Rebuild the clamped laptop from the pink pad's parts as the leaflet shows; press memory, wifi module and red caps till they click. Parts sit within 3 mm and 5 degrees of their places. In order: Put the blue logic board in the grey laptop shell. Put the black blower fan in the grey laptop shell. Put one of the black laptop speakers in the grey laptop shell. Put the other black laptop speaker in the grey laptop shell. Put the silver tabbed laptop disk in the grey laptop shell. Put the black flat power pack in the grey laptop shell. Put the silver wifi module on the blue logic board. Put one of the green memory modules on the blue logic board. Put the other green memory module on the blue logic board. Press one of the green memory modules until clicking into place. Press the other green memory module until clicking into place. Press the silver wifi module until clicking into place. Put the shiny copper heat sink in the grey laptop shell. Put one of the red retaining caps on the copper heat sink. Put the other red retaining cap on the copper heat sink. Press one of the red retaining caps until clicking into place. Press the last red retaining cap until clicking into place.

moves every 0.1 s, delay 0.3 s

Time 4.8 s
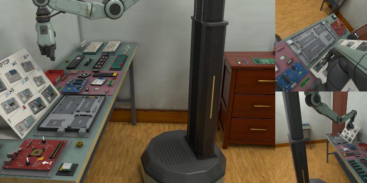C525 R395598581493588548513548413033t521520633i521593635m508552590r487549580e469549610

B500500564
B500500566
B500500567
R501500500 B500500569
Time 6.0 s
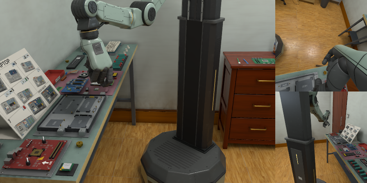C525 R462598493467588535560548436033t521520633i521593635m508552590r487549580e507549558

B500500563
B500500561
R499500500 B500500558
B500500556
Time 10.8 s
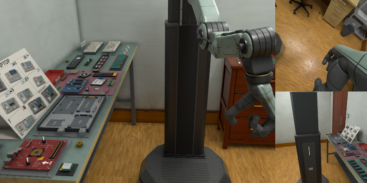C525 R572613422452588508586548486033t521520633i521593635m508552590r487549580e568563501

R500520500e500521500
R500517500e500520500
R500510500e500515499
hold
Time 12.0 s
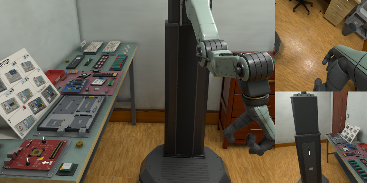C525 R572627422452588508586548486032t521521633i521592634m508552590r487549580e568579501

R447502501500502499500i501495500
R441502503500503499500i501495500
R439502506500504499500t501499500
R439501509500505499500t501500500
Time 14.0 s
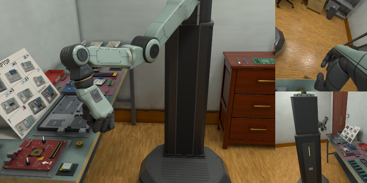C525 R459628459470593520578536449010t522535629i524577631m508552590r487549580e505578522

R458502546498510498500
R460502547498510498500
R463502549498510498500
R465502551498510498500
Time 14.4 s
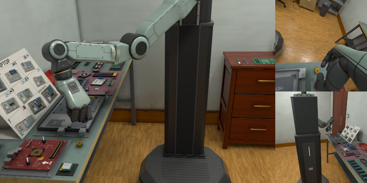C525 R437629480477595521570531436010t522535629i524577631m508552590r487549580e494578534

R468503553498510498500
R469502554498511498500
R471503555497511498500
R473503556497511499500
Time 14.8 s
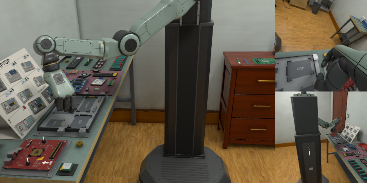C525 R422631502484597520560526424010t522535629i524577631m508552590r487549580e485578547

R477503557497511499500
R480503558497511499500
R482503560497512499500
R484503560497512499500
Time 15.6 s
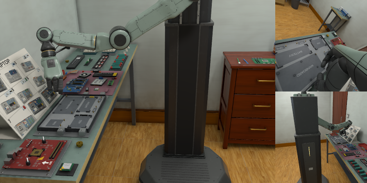C525 R403633554495599514531515406010t522535629i524577631m508552590r487549580e477579578

R498505562497512499500
R500506562497512500500
R503508561496512500500
R506509559496511500500
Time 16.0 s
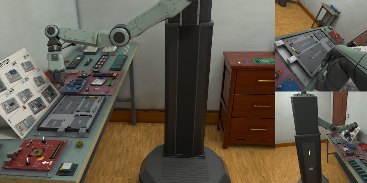C525 R400636577498600509516510402010t522535629i524577631m508552590r487549580e477580595

R507509552497510500500
R507510545498509500500
R506513534499507500500
R505513523499505500500
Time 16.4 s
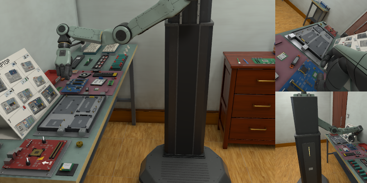C525 R402639604500600503498503400010t522535629i524577631m508552590r487549580e481581610

R503508512
hold
R500500500
hold
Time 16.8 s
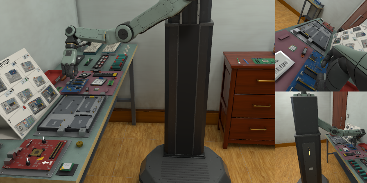C525 R405645620500600500487500401010t522535629i524577631m508552590r487549580e484582619

R501501499
R504507499
R507514499500501500500
R507517499
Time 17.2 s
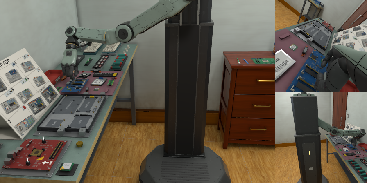C525 R405645620500600500487500401010t522535629i524577631m508552590r487549580e484581620

R505516499
R503512500
R501508500
R500506500
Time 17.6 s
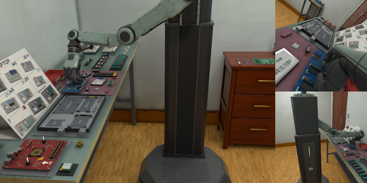C525 R408651620500600500486500401010t522535629i524577631m508552590r487549580e486585619

R500505500
hold
hold
Rt500502500i500499500
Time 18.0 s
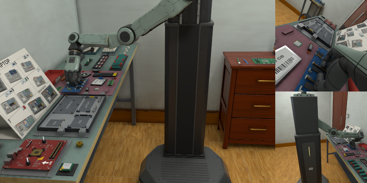C525 R408654620500600500486500401010t522535629i524577630m508552590r487549580e486585619

Rt500505500i500496500
hold
Rt500499500i500496501
Rt500500499i500499500
Rt500502498i500497499m500500498r500500498
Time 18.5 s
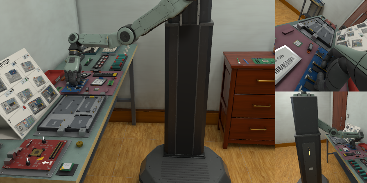C525 R408654620500600500486500401007t522537629i524574630m508552590r487549580e486585619

Rt500504499m500500497r500500497
Rm500500496r500500496
Rt501505499i501497499m500500496r500500497
Rt501505498i501496498m500500497r500501497
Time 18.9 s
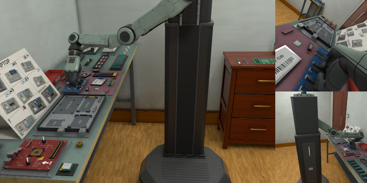C525 R408655620500600500486500401007t522537628i524573630m508552588r487549579e486585619

Rt501506498i501495498m500500497r500501497
R501499500
R501496499t501507498i501494498m500500498r500500498
R500491499t500508497i501493497m500500498
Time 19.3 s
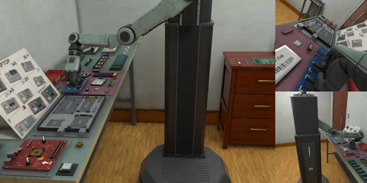C525 R408654620500600500486500401007t522537628i524574630m508552584r487549574e486585619

R500487500i501492496m500501498r500501498
R500485500t500509496i501491496m500501498
R500484500
R500489500t502510495i502490495m500500498r500500498
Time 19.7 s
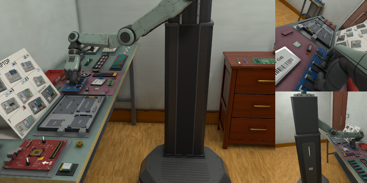C525 R408652620500600500486500401006t522538629i524574631m508553581r487550572e487586619

hold
Rt502512495i502488494m500500498r500501498
hold
R501498498
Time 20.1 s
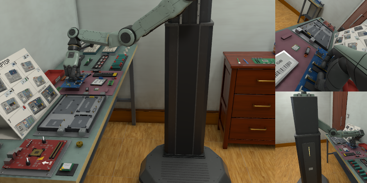C525 R408647620500600500486500401007t522538629i524574631m508553579r487551570e487586619

R502492489
R502486478m500501499r500500499
R503486466
R505490455
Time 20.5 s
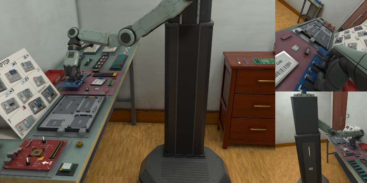C525 R408646619500600500486500401007t523537629i524573631m508553577r487551568e487586619

R506494447500499500500
R506497442
R506500441
R506502441499500499500
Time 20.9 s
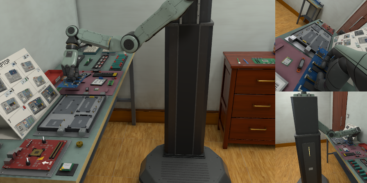C525 R410641603500600501486500401007t523537629i524573631m508554576r487551567e490593611

R506505444
R505507448
R505511456499499500500
R504513465
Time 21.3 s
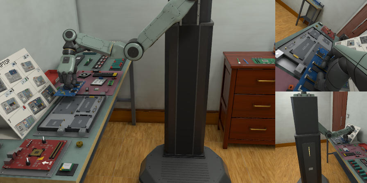C525 R412642576501600501487501401007t523537629i524573631m508554576r487551567e494600598

R502515479
R501515490
R501510497t500507498i501495499
Rt500504499i500497500
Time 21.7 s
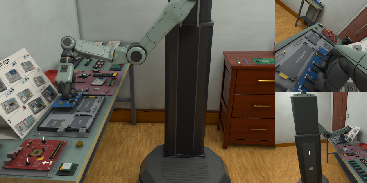C525 R413647559501600500488500401005t523539629i524572630m508554576r487551567e496603589

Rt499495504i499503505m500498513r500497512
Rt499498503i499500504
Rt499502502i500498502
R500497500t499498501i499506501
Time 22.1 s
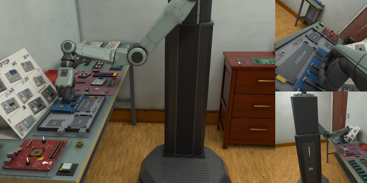C525 R413650557501600500488500401000t523548626i525564627m508554577r487551568e497603588

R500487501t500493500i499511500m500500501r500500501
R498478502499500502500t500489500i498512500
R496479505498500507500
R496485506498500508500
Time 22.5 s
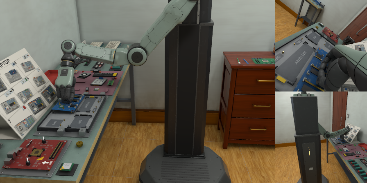C525 R414649557501600500488500401000t522545629i525567631m508552589r487548579e497603588

R497493504498500505500i500501500
hold
hold
hold
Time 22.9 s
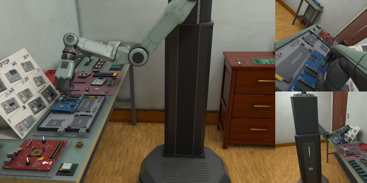C525 R412641559493600498488497401009t522536629i523577631m508552589r487548580e498604589

R504507499
R507515499
R506518499501500500500
R504516499
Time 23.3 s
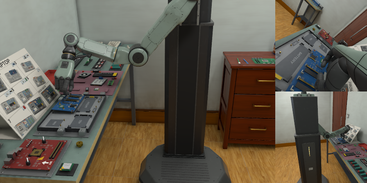C525 R411641559491600497488496401010t522536629i523577631m508552589r487548580e498605590

R503513499
R501509500
R500506500
R500505500
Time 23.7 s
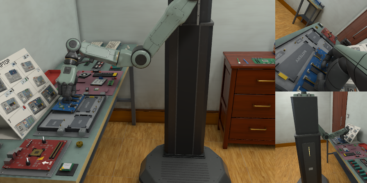C525 R414649559492600498488497401010t522536629i523577631m508552589r487548580e502607589

hold
hold
Rt500502500i500499501
Rt500505500i500496501
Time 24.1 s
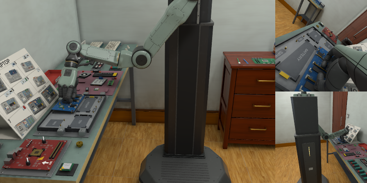C525 R414651558491600498488496401009t522536629i524577630m508552589r487548580e502608589

hold
Rt500499499i500495500
Rt500500498i500498499
Rt501503498i501497498m500500498r500500498
Rm500500497r500500497
Rt501505499i501497499m500500496r500500496
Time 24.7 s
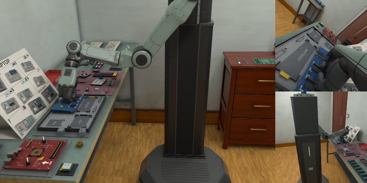C525 R414651559491600497488496401006t522537629i524574631m508552589r487548580e502608589

Ri500496499m500500496r500500497
Rt500506498i500495498m500500497r500501497
Ri501494498m500500497r500501497
R500499500
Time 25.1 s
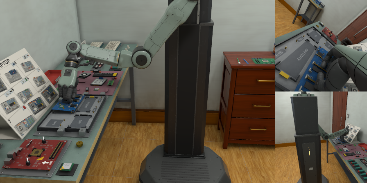C525 R414651559491600498488497401007t522537628i524574630m508552586r487548577e502608589

R500496500t501508497i501493497m500501497r500501498
R500491500
R500486500t501509496i501492496m500501498r500501498
R500484500
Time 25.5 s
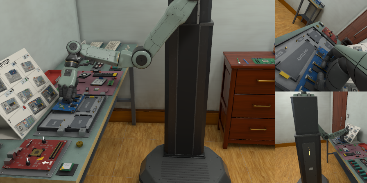C525 R414651559491600498488497401006t522537629i524573630m508552582r487549573e502608589

R500484500t501510496i502490496m500500498r500500498
R500489500
Rt501512495i502489495m500500498r500501498
hold
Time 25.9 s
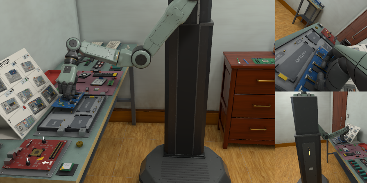C525 R414646559491600498488497401007t522537629i524573630m508554580r487551571e502607589

hold
R499504497501502495500i502489494m500500498r500500499
R498509494501503491500
R498514495501502493500
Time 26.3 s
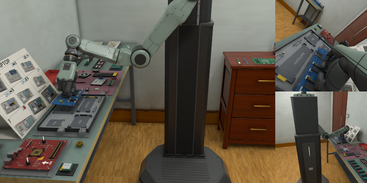C525 R414643559491600498488497401007t522537629i524573631m508554577r487551569e501607589

R499516498
R500510500
R501502500500500500500
hold
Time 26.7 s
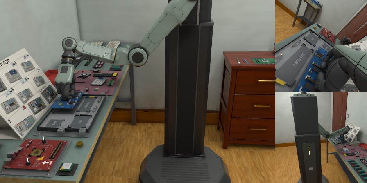C525 R413647557501600499485499401007t522537629i524573631m508554576r487551568e498604588

hold
R500502500500500501500
R500504500
R500504500
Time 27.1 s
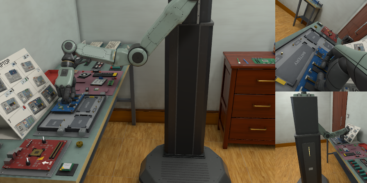C525 R414650557501600499485499401007t522537629i524573631m508554576r487551568e498604588

R500504500
R500504500
R500503500
hold
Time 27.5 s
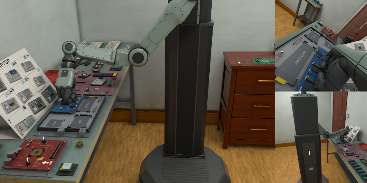C525 R413651557500600499485499401007t522537629i524573631m508554576r487551568e498604588

hold
Rt501506498i501494497
Rt501500500i500499500
Rt500499500i500501500
R500498500t500499500
R501491501500501500500t500498500i500502500
R500482503500503500500t500497500i499504500m500499503r500499502
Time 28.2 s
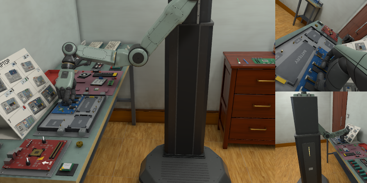C525 R413652557500600499485499401007t522537629i524573631m508554576r487551568e498604588

R500480511500511500500t500496500i499505500m500499507r500498506
R501482520500519500500t500498500m500499510r500497508
R501485527500526500500r500498507
R500488531500531500500m500500506r500500505
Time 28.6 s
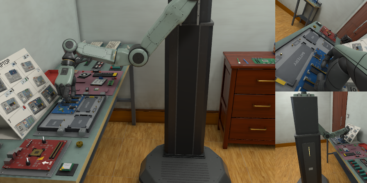C525 R413647558500600499480499402011t522534629i523577631m508553577r487551569e498605588

R500491534500534500500r500500503
R501493535501535500500m500500503r500500502
R501494535501535500500
R500495535500535500500r500500501
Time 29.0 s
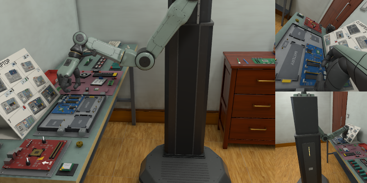C525 R414641570500600499442499418013t522533629i523579631m508552588r487549578e507611592

R500496535500535500500
R500497535501535500500
R500498535501535500500
R500498535501535500500
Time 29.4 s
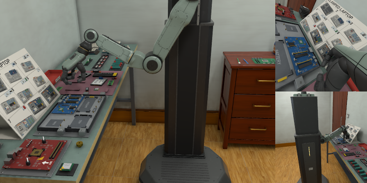C525 R414639584500600499411499454013t522533629i523579631m508552590r487548579e517617594

R500499535501535499500
R500499535501535499500
R500499535502535500500
R500500535502535500500
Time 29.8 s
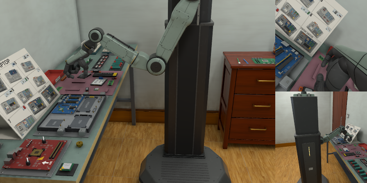C525 R415637601499600498401500512013t522533629i523579631m508552590r487548580e522619593

R500501535501535499500
R500501535501535499500
R499501535501535499500
R500501535501535499500
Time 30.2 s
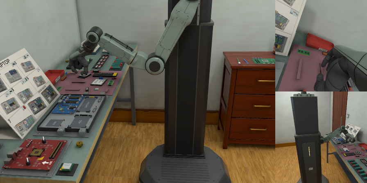C525 R415637615499600499417500556013t522533629i523579631m508552590r487548580e520618593

R500502535501536499500
R500503535501536499500
R500503535501535499500
R500504534501533499500
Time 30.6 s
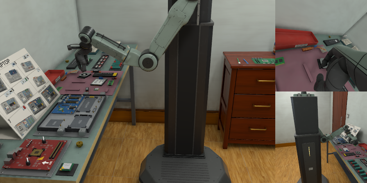C525 R415638633499600499464500593013t522533629i523579631m508552590r487548580e512614595

R500505531500530499500
R500506526500527499500
R500508521501522499500
R500509515501516500500
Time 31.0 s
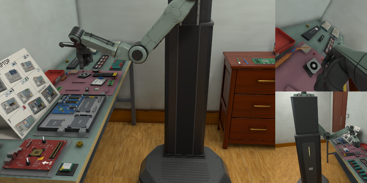C525 R416639646499600500509500600013t522533629i523579631m508552590r487548580e499604600

R501506509500508500500
hold
hold
hold
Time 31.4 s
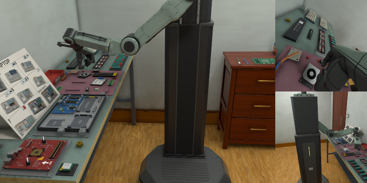C525 R416643656500600500542500591013t522533629i523579631m508552590r487548580e490595606

R498502500t500499500i500501500
R496504500t500495500i499505500
R496504501t500492500i499508499
R497504501t500490502i499510501
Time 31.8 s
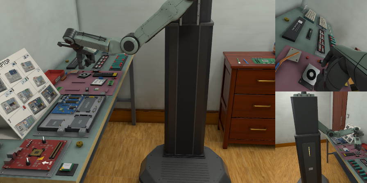C525 R416643656500600500544500590013t522533629i523579631m508552590r487548580e490594606

R497505501t497490508i498510507
R496504501t496490513i497510513
R496504501t498493512i499505511
R497504501t499496507i499504507
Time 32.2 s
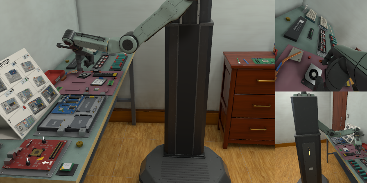C525 R414645657500600500544500590028t522523631i522589632m508552590r487548580e488592607

R498505500t500498503i500502503
R498504500t499500501
R499504500t501500500
R500504500t501499500
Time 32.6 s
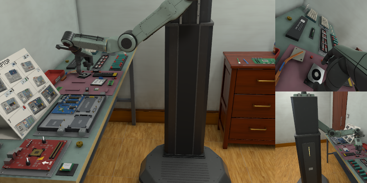C525 R413647657500600500544500590042t518514644i519599646m508552590r487548580e487591607

R500507500
R500508500
R500507500500500501500t499499500
R501505500t499500500
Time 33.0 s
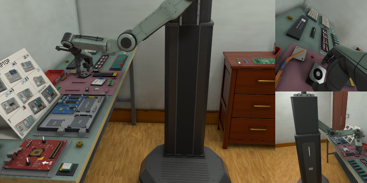C525 R412650657500600500544500590043t519514645i519599646m508552590r487548580e486590607

R501503500
Rt498500500
R500501500
Rt498500500
